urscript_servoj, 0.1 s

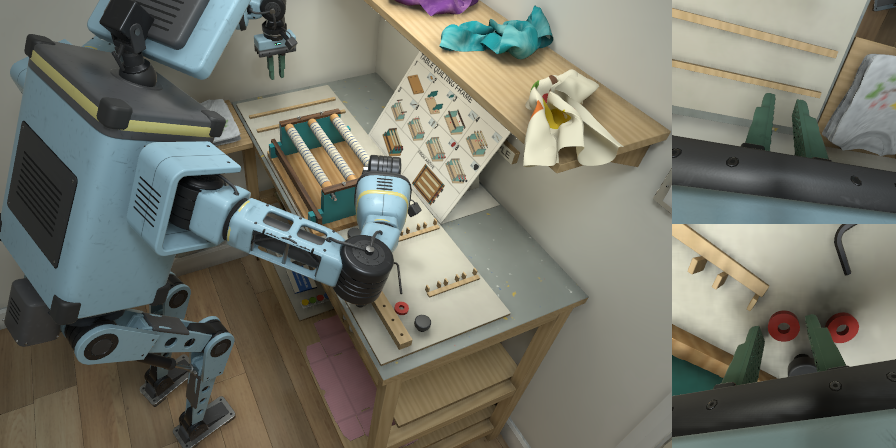R joints 94 67 -73 109 -101 87 100, 467 -373 29, 0 0 -100, -87 -50 0, 44. L joints 129 27 -94 69 -83 93 -68, 625 197 171, 0 1 -100, -94 34 1, 20. Torso joints 367. Base. Camera -256 -940 992, 50 49 -71, 72 -69 3
servoj([1.6451, 1.1760, -1.2680, 1.8982, -1.7628, 1.5208, 1.7485]) # right
rq_move(154) # right
servoj([2.2435, 0.4770, -1.6459, 1.2094, -1.4457, 1.6205, -1.1850]) # left
rq_move(210) # left
set_torso([0.367])
set_base([0.000, 0.000, 0.0000])

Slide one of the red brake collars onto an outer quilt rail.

servoj([1.6344, 1.1734, -1.2722, 1.8942, -1.7726, 1.5071, 1.7485]) # right
set_base([0.000, 0.000, 0.0001])
